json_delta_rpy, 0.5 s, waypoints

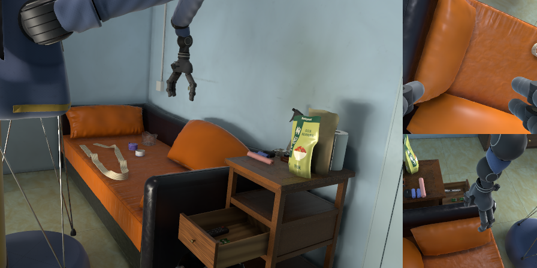R 737 8 562, 1 2 -100, -31 95 1, 110, tips 0 -70 177, 15 62 178, -15 62 178. Camera -147 -1538 774, 54 81 -22, 84 -54 8

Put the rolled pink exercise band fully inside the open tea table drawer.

{"arm": {"position": {"x": 56.4, "y": -110.3, "z": -48.0}, "rotation": {"roll": 0.7, "pitch": -1.0, "yaw": 19.4}, "grip": 0.53, "thumb": {"thumb_x": 0.0, "thumb_y": 15.9, "thumb_z": 0.0}, "index": {"index_x": 0.0, "index_y": -14.9, "index_z": 0.0}, "middle": {"middle_x": 0.0, "middle_y": -14.9, "middle_z": 0.0}}}
